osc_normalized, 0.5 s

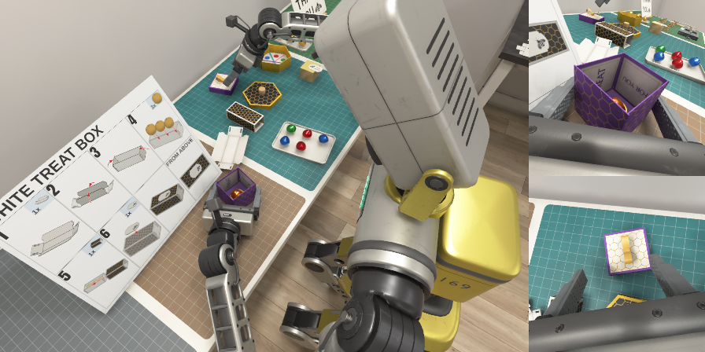R 563 -391 78, 57 7 -82, 14 -99 1, 86. L 391 -29 31, 23 -94 -26, -97 -24 0, 97. Base. Camera 163 343 721, 21 -52 -83, -93 -36 -2

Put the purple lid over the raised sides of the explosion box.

[0.052, -0.075, -0.025, 0.018, -0.030, -0.038, -0.56, 0.000, 0.000, 0.000, 0.000, 0.000, 0.000, -0.73, 0.000, 0.000, 0.000]
